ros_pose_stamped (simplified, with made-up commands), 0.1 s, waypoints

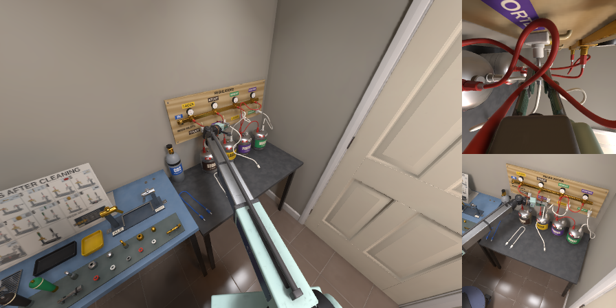R 1083 127 318, 80 -56 -20, 12 -19 98, 14. Head -4 38. Camera 39 165 865, 78 -5 -62, -6 -100 0
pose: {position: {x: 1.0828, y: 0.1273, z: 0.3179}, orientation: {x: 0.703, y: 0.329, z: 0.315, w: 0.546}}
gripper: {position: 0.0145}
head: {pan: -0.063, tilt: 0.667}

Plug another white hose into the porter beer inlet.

pose: {position: {x: 1.0965, y: 0.1321, z: 0.3156}, orientation: {x: 0.700, y: 0.327, z: 0.310, w: 0.554}}
gripper: {position: 0.0000}
head: {pan: -0.066, tilt: 0.668}
